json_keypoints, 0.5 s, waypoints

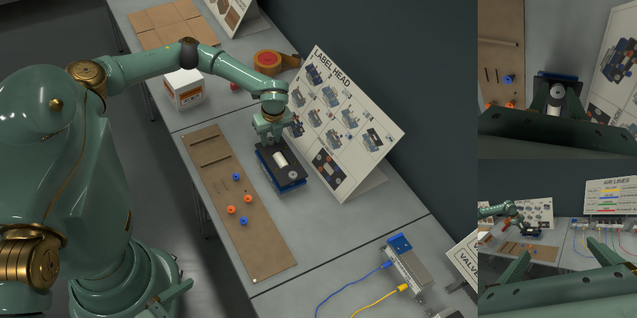R 416 -320 1262, 64 65 -41, 73 -68 5, 110. L 548 294 957, 1 0 -100, 93 37 1, 34. Base. Camera 473 -530 2000, -2 58 -81, 100 3 0
{"right": {"points": [338.8, -398.5, 1310.5, 368.5, -276.0, 1258.1, 463.1, -365.0, 1265.2]}, "left": {"points": [546.9, 294.6, 1076.7, 573.0, 304.4, 956.9, 522.5, 284.2, 956.6]}, "base": [0.0, 0.0, 0.000]}

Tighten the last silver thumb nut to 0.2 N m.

{"right": {"points": [338.9, -398.6, 1310.4, 368.7, -276.2, 1258.0, 463.3, -365.1, 1265.1]}, "left": {"points": [545.7, 294.3, 1076.0, 553.9, 320.6, 956.1, 539.5, 268.2, 955.9]}}
